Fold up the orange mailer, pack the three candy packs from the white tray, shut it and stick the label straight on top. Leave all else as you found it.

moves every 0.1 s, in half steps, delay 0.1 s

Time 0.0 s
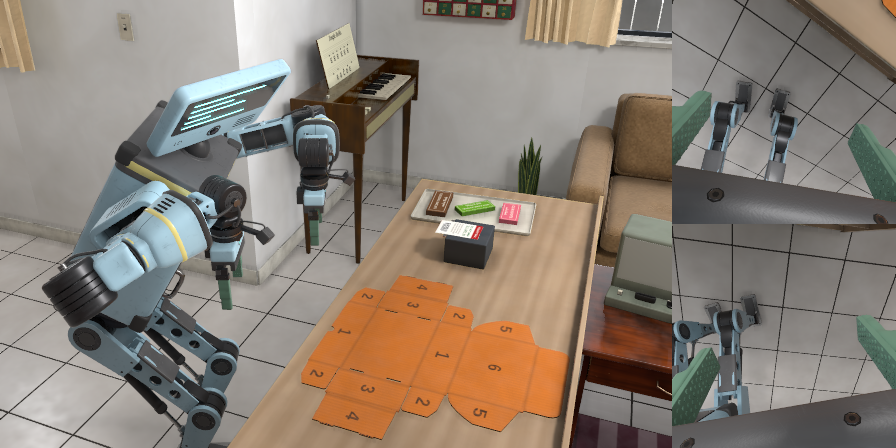C529 R442695537500600500496500400110e385661489 L483707620500600500496500400110e479661696

hold
R500496500e494488501 L500494500e502506498
R500482500e487466505 L500482500e503510495
R500468500500500498500e483446508 L500466500500500498500e503504493
R498454500e482434510 L500454500e500494492
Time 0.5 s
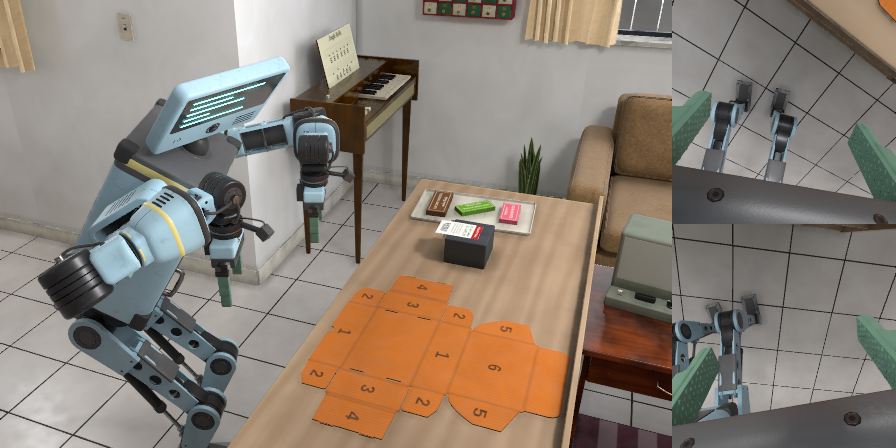C529 R442691537500600500496500400110e383655490 L483702620500600500496500400110e479662695

R498448500e484430512 L500448500e498484490
R500454500e490440508 L500454500e496482493
R502460500e493448506 L500460500e495478495
R500464500e493450504 L500464500e495478495
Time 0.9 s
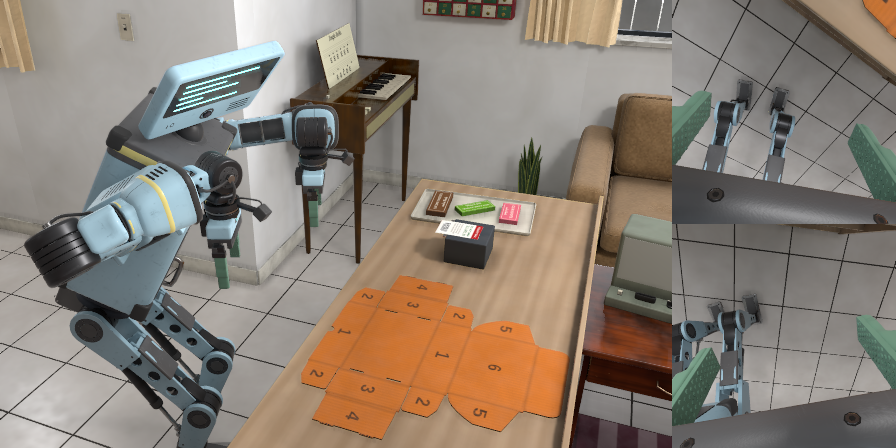C529 R441679537501600500496500400110e380641492 L483691620500600499496500400110e478658693

R498462500e491448504 L498460500e492476493
R500460500e491446504 L500460498e492476493
R500462500e493446504 L500462500e490478494
R502466500e495444503 L500468500e489480494
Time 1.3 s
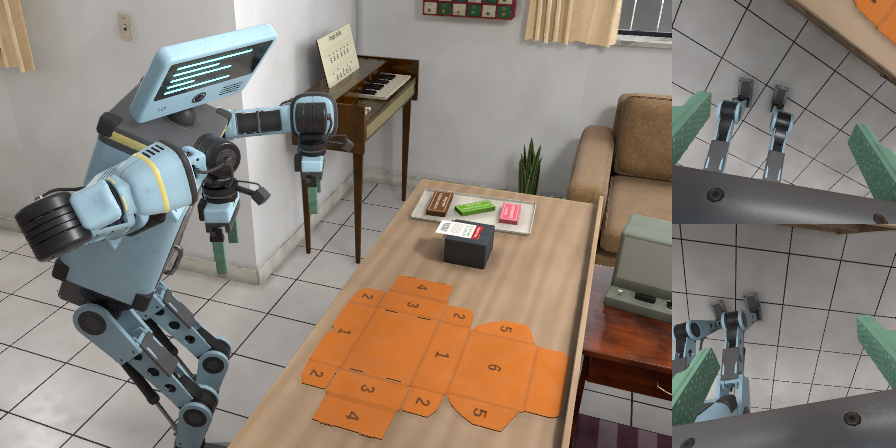C529 R441671537501600500496500400110e379629493 L483682620500600500497500400110e476653692

R502474500e497446503 L500476500e487484497
R502490500500500502500e500464502 L502494500500500502500e492506493
L502504500e497516497
hold
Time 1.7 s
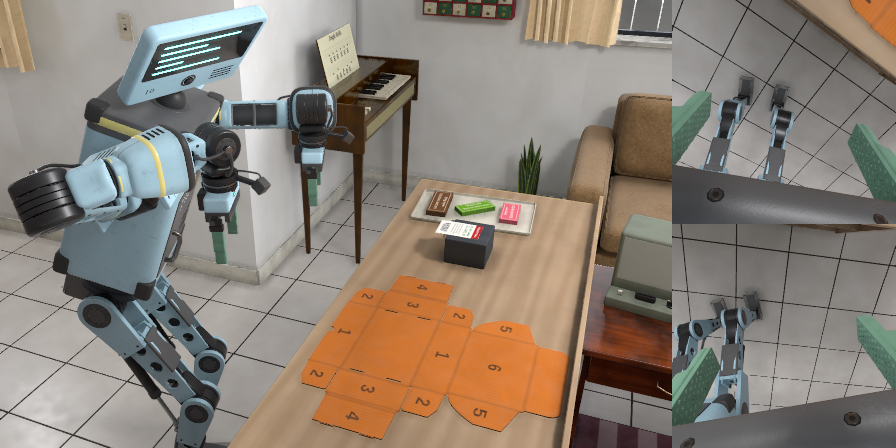C529 R442669537499600500496500400110e379621494 L483681620499600500497500400110e475653691

R500496500
hold
hold
L500500500 B502498496
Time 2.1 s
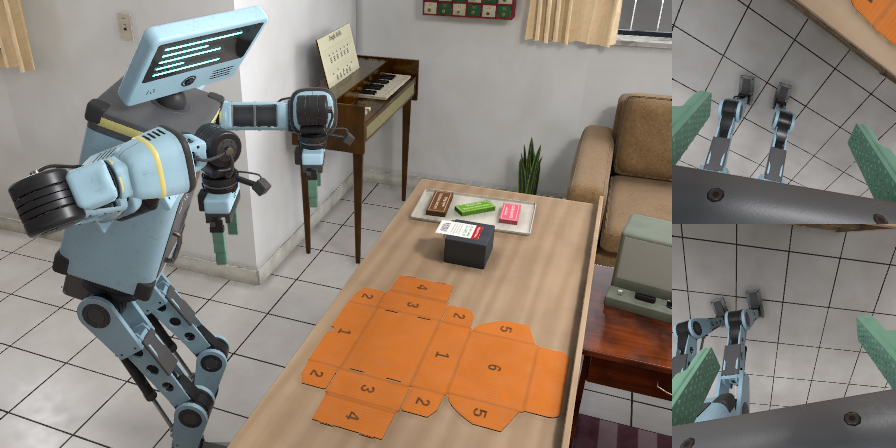C529 R442669537500600500496500400110e378621494 L483680620499600500496500400110e475652691

B506492487
B510484475
B514477464
B518472456
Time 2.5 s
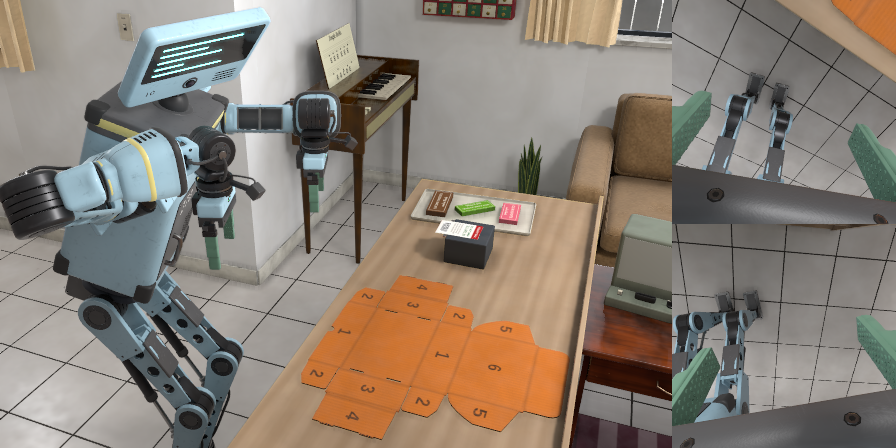C529 R438668527500600500489500401110e372621488 L486680606499600500490499401110e482653677

B520469450
B521467447
B521467448
B519469451
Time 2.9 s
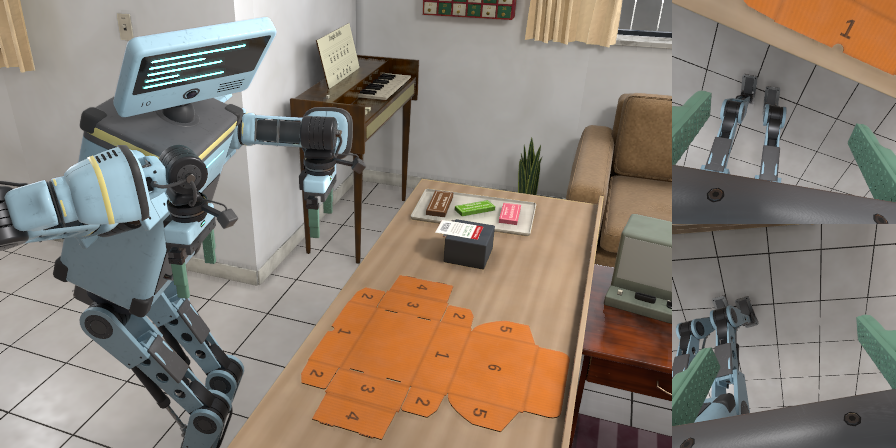C529 R427669500500600501472501404110e357621475 L488681569499600500472500404110e496652645

B517473456
B514478463
B510484474
B506492486
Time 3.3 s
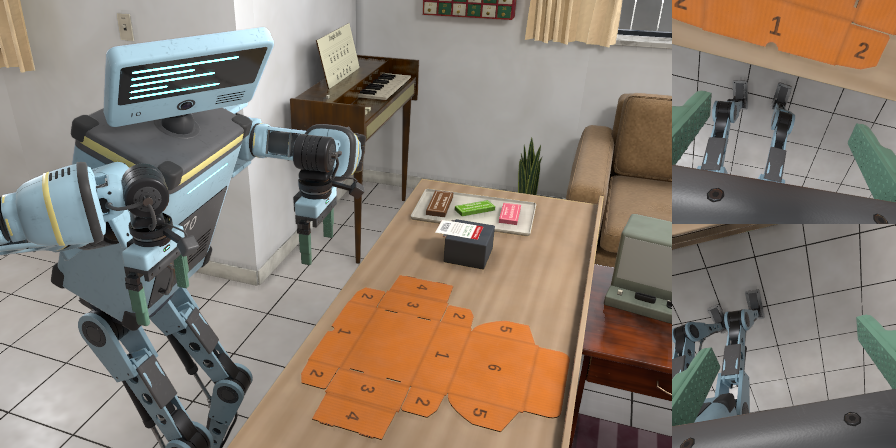C529 R419669487500600501463501407110e345621467 L486681550499600500463500407110e502652620

hold
hold
hold
hold
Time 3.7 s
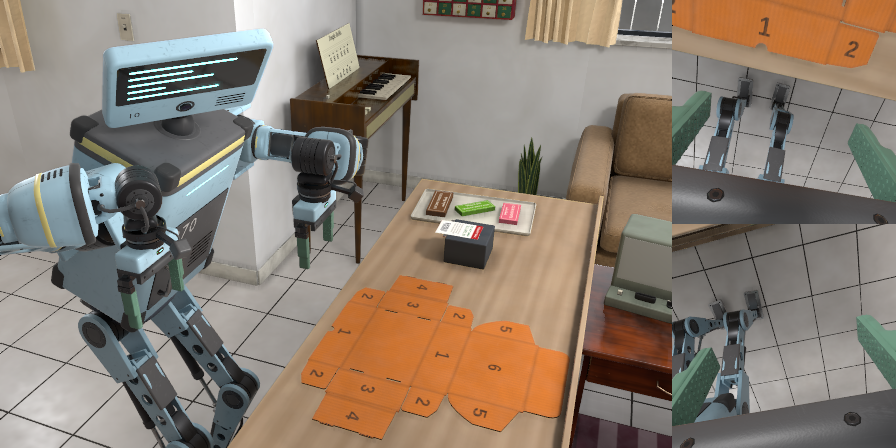C529 R419668487500600500462500407110e344621467 L486680550499600500462500407110e503652619

hold
hold
hold
hold
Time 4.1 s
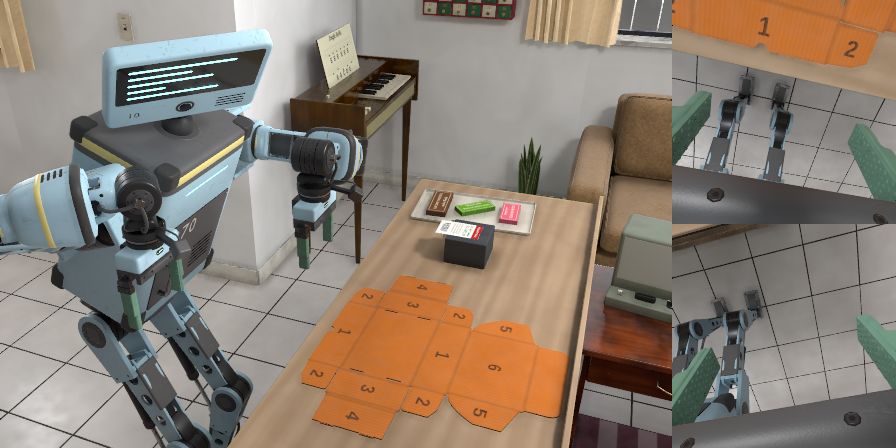C529 R419669487500600500462500407110e344621467 L486680549499600500462500407110e503652619

hold
R502504498502502500500
R503508495503504497500
R503512495505508495500e495532489
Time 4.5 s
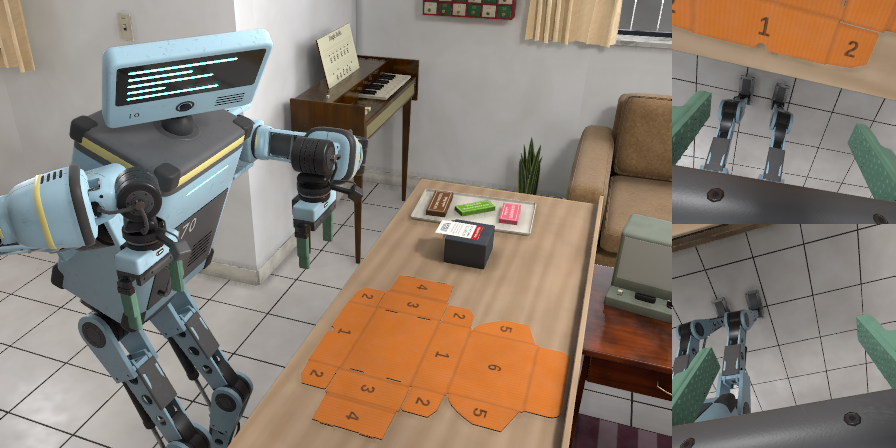C529 R419669486501600502461502408110e344622467 L486680549499600500462500407110e503652619

R505516495507510494500e497542484
R509522494509510494500e500548484
R513526495509510494500e504556481
R518528500511510493500e510560479
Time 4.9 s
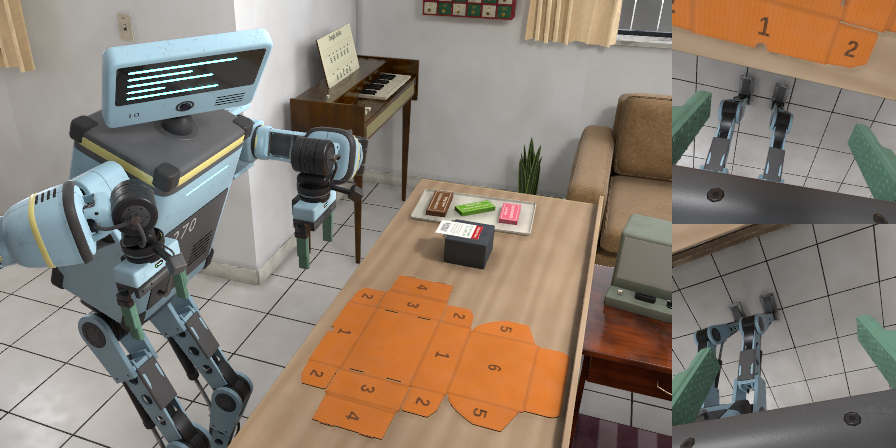C529 R421674485506600508454510412110e344633463 L486681549499600500462500407110e503653619

R526530505511510493500e518564478
R533534509511508493500e530568477
R538534516511506493500e539568475
R546532523509504496500e550566477
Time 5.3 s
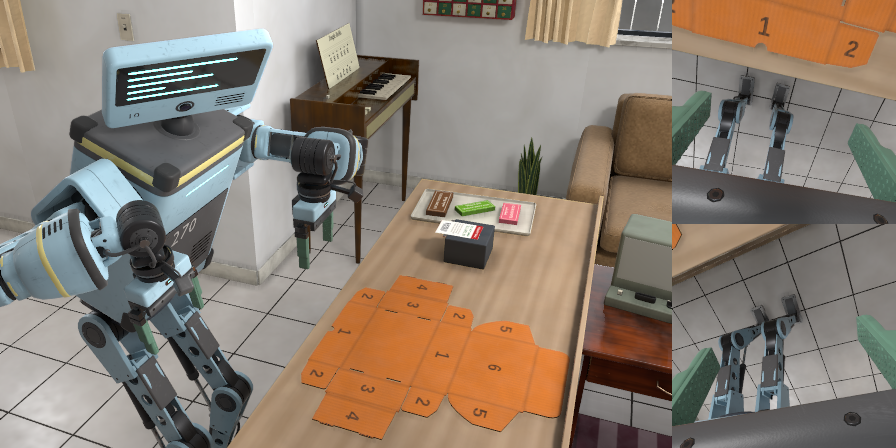C529 R428681487511598516449520416110e350648458 L486680549499600500462500407110e503653619

R552530529507502496500e565560479
R555528537506500499500e572554482
R559524542504498499500e581542486
R560518548500494498500e586528491
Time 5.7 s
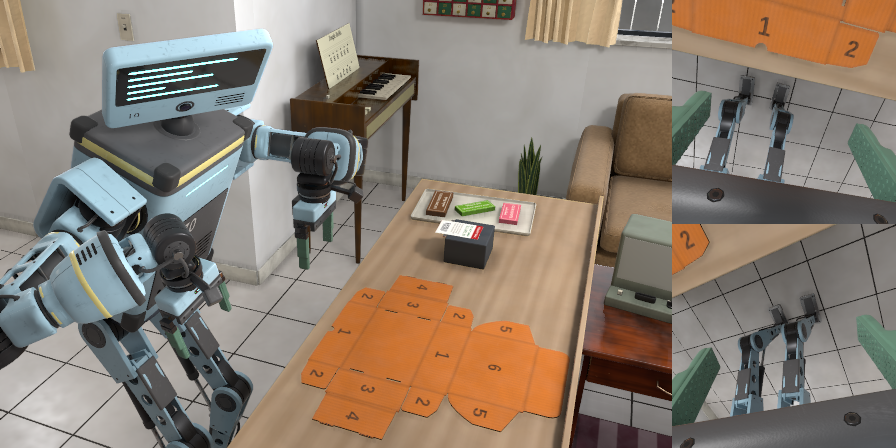C529 R442688496513597521450524417110e367660454 L486680549500600500462500407110e503652619

R556514551495492497500e589518496
R554508551491494498500e592506500
R550506550487494499500e591496504
R547502547485492499500e586486508
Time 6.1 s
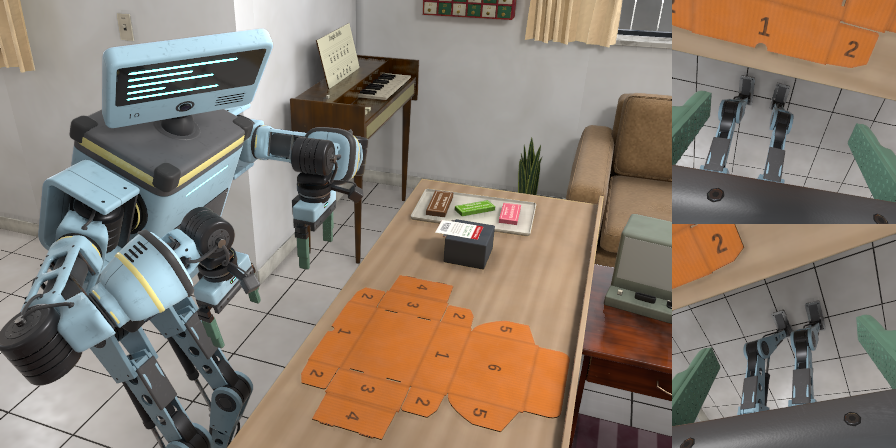C529 R452690506513598515455519413110e387662454 L486680549499600500462500407110e502652619

R541500544485492497500e578478511
R535500537485494497500e571476515
R530498532483494498500e563474515
R526498527485496497500e553470517
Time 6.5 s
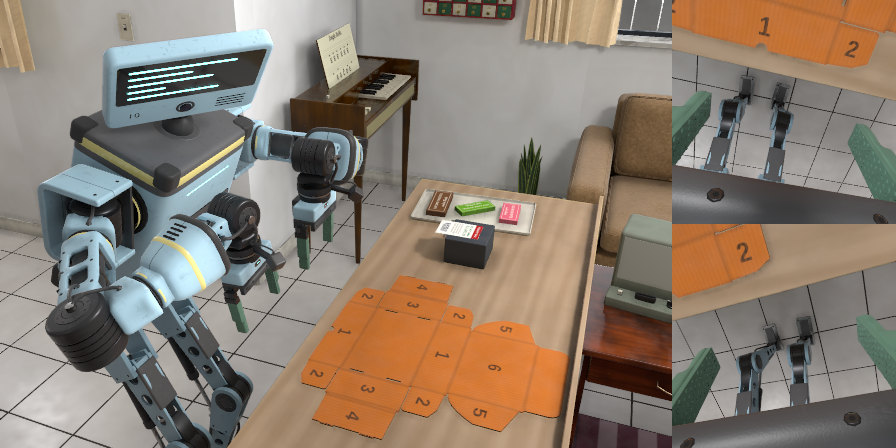C529 R461689516514599502460507409110e404656457 L486680549499600500462500407110e503652619

R521498522487496497500e542474515
R516498517489496496500e531478511
R511498512491498498500e522486507
R506498507493500497500e513490505
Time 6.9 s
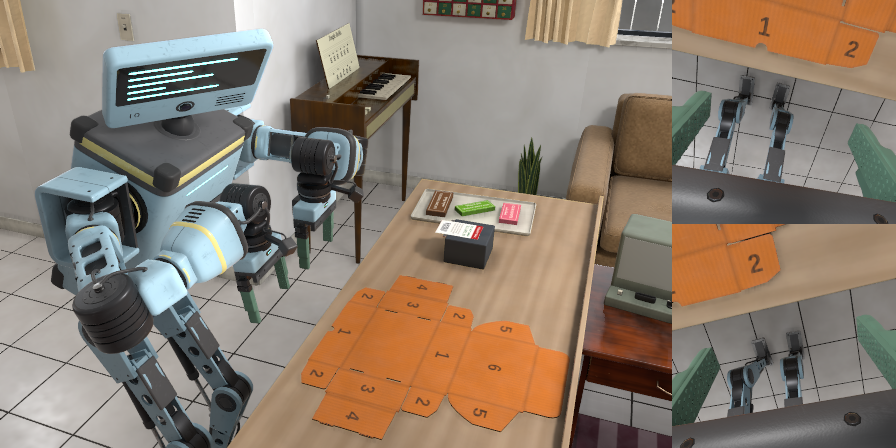C529 R464689519516599495462501408110e411651460 L486680549499600500462500407110e503652619

hold
hold
R500502502500500500486 L504504499500500500486
R502518516499500494500 L522522497494500501500e509498521
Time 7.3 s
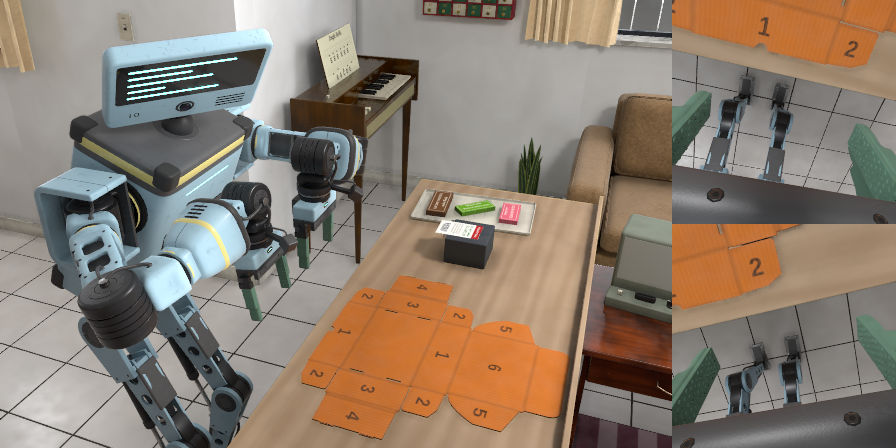C529 R464689519516598493462500408103e412651461 L486681549500600500462500407103e503653619

R502538534495500489473 L544544496489500505473e517494541
R501552549493500485500 L566562493483500508500e520498553
R502562557492500483473 L578574491481500508473e516524552
R501566559492498481500 L582576492479500509500e512548543
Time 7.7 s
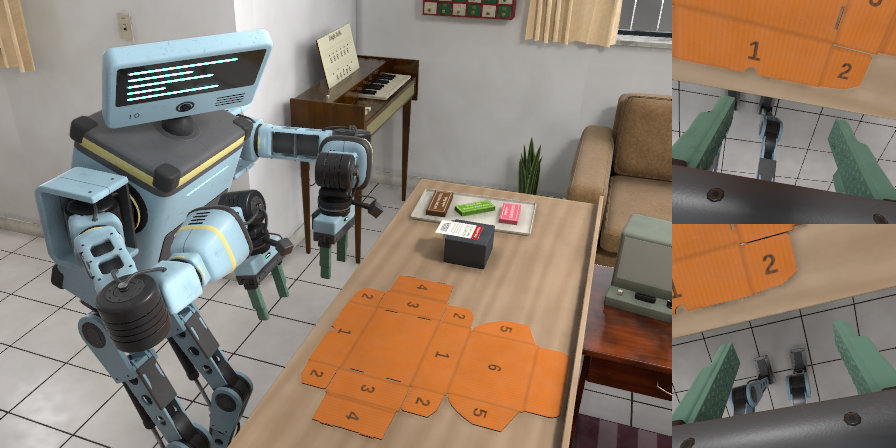C529 R464700529527596488461500408062e420656464 L499693548495599489462488408061e506654629

R501566559491498479473 L582578490479500509473e506558536
R501564559493500479500 L580578490479500507500e502556526
R501564559494500481473 L580576490479500507473e498552519
R499566560492500481500 L580578492479500507500e494550511
